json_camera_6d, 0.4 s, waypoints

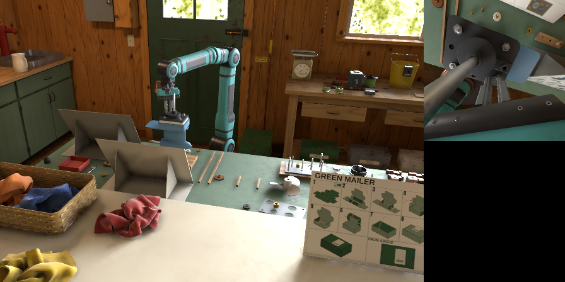R -232 -161 1999, -2 91 41, -94 11 -31, 13. Base. Camera 967, 2 -91 -41
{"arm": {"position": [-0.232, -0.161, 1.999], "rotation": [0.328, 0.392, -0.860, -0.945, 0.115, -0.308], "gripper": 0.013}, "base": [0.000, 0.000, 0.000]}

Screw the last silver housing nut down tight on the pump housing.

{"arm": {"position": [-0.229, -0.161, 1.999], "rotation": [-0.290, 0.391, -0.873, -0.957, -0.133, 0.259], "gripper": 0.007}, "base": [0.000, 0.000, 0.000]}
